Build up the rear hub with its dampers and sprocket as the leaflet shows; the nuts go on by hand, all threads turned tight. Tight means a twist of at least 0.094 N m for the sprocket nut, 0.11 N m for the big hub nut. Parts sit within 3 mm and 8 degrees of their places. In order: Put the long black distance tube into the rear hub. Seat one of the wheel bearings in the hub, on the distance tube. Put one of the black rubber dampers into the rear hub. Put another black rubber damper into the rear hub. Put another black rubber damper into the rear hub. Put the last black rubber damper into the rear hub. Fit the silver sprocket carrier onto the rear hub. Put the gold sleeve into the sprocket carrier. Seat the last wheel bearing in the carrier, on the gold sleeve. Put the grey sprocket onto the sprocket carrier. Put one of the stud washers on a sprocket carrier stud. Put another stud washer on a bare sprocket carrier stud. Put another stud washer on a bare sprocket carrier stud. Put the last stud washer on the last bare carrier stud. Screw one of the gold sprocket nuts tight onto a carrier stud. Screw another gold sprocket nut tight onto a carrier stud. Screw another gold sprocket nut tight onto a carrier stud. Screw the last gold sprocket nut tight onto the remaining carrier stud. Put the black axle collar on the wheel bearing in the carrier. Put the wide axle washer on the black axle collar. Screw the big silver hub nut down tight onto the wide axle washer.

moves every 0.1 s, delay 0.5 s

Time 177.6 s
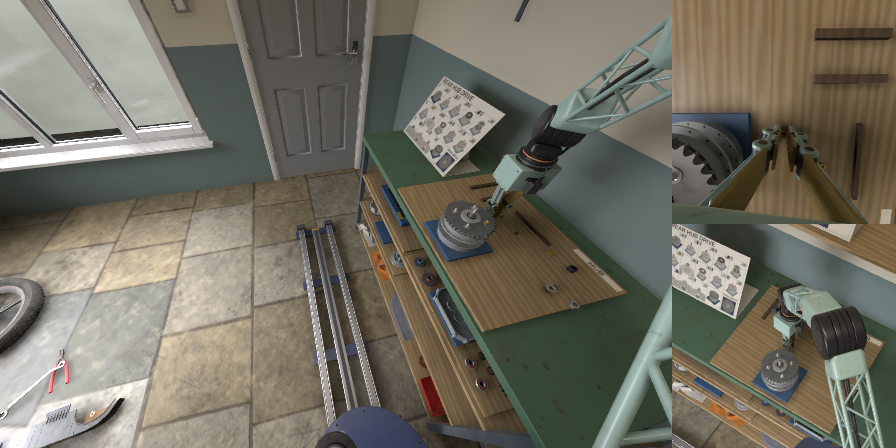C550 R639652386500600500600500508012e598491306

R474478493499463501500
R473485493498462500500
R473485493498462500500
R473484492499462501500
R473484493499462501500
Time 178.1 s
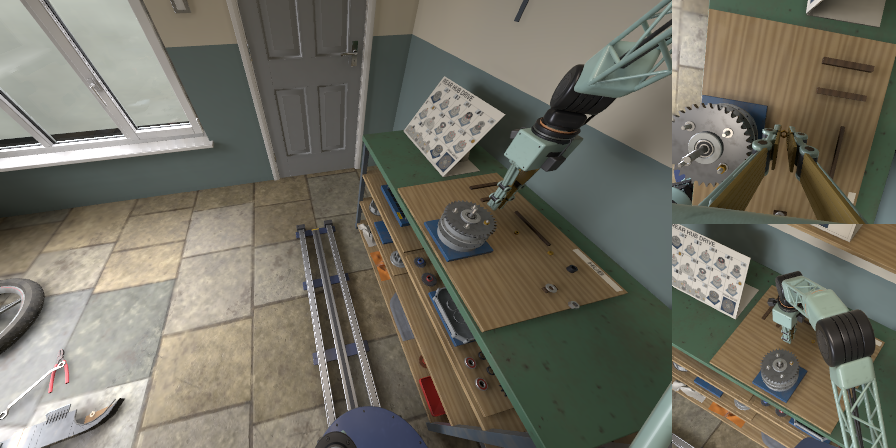C550 R634630385501600501595499531012e591479296

R473483493499463501500
R473484493499463501500
R474484493499462501500
R474485492499462501500
R473487492499463501500
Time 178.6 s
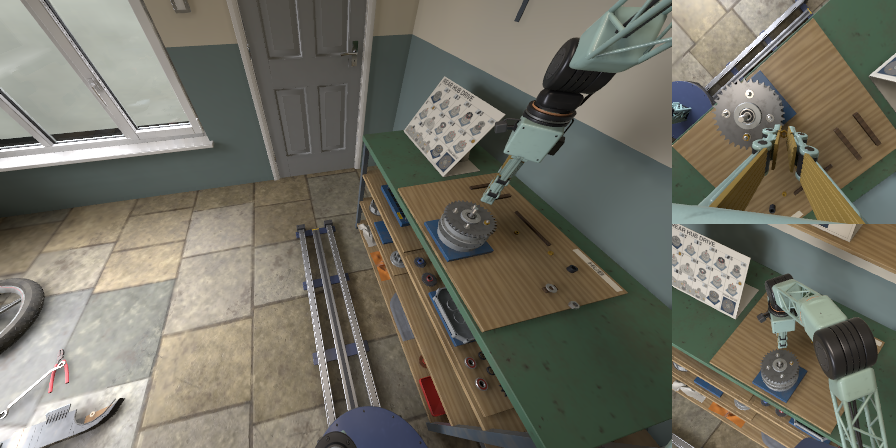C550 R620619381501600501552499585012e581470289

R474493493499465501500
R480511495499472501500
R487528497499481501500
R494532499499490501500
R498523499
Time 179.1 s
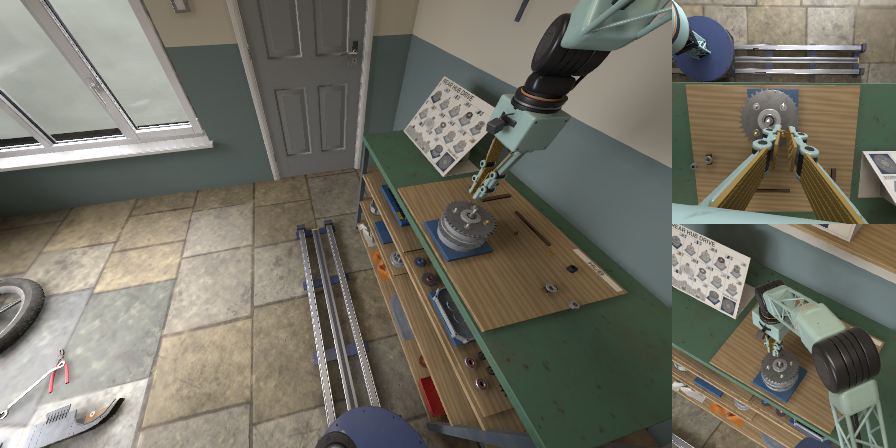C550 R606611377501600501484499599012e572463282

R500511500
R500504500501500501500
hold
hold
hold
